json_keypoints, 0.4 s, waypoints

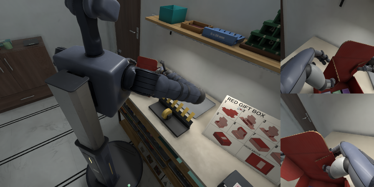R 608 -84 163, 6 85 -53, 100 -7 0, 2, tips 14 36 123, 23 53 125, 5 53 124, -11 43 56, -22 42 51. L 590 85 176, 4 -85 -53, -100 -5 0, 49, tips 14 -15 124, 23 -79 125, 6 -80 125, -10 -41 66, -22 -39 60. Base. Camera -355 -392 807, 68 30 -67, 42 -91 2
{"right": {"points": [600.3, -185.2, 226.4, 596.7, -82.8, 163.0, 618.9, -84.4, 163.0], "thumb": [13.6, 36.1, 123.3], "index": [23.1, 53.4, 124.5], "middle": [4.9, 53.3, 123.6], "ring": [-10.6, 43.0, 55.6], "little": [-22.1, 41.6, 50.9]}, "left": {"points": [585.4, 186.8, 238.7, 555.8, 83.1, 175.7, 624.7, 86.6, 175.4], "thumb": [14.2, -15.2, 124.1], "index": [23.5, -78.9, 125.2], "middle": [5.9, -79.5, 125.5], "ring": [-9.9, -40.5, 65.9], "little": [-21.6, -38.8, 59.5]}, "base": [0.0, 0.0, 0.000]}

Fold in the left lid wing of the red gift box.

{"right": {"points": [600.3, -185.4, 224.3, 597.7, -83.2, 160.6, 617.7, -84.6, 160.6], "thumb": [17.9, 65.3, 109.3], "index": [20.4, 38.0, 116.4], "middle": [5.1, 36.8, 113.7], "ring": [-10.8, 43.1, 55.2], "little": [-21.7, 41.6, 51.1]}, "left": {"points": [592.5, 173.0, 238.5, 556.8, 71.1, 175.5, 627.3, 70.9, 175.2], "thumb": [15.1, -14.2, 124.3], "index": [22.7, -79.0, 125.1], "middle": [6.0, -80.2, 124.9], "little": [-21.3, -38.7, 59.5]}}
